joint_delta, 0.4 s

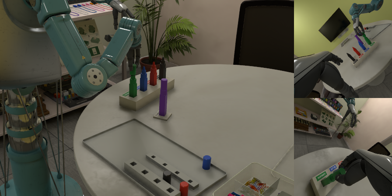R joints 7 37 -4 127 51 -81 -9, 397 -236 181, 0 3 -100, 79 62 2, 19, tips 16 29 125, 21 62 126, 4 63 125. L joints 68 23 -52 56 101 -69 -64, 592 103 234, 4 -26 -97, -17 95 -26, 96, tips 15 12 123, 21 -106 124, 4 -106 125. Torso joints 353. Base. Camera -444 -1375 747, 56 69 -45, 78 -62 2

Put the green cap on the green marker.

R490497497490493515490485t500508498i499493498m500498499 B500500500
